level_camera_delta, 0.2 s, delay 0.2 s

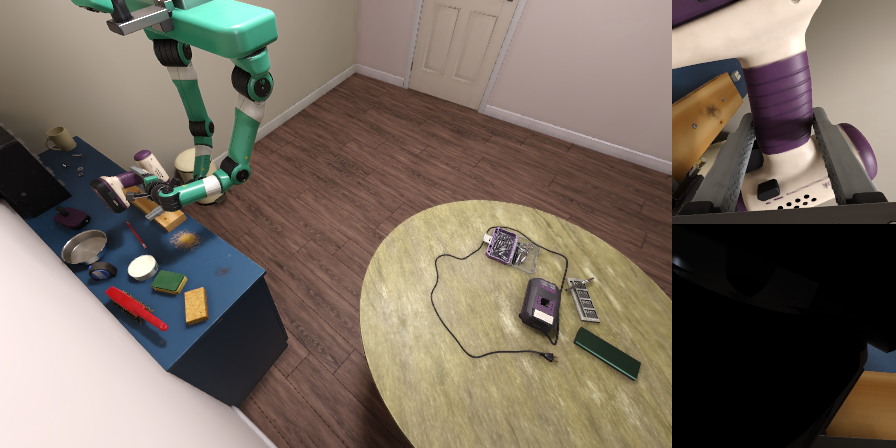R -747 928 781, -60 -1 -80, -80 0 60, 1. L -730 758 826, -78 15 61, 8 -94 33, 51. Base. Camera 1017, -1 78 62, 100 2 0

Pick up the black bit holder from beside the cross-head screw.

R499500499501500499505 L496468490500500500490 B500500500
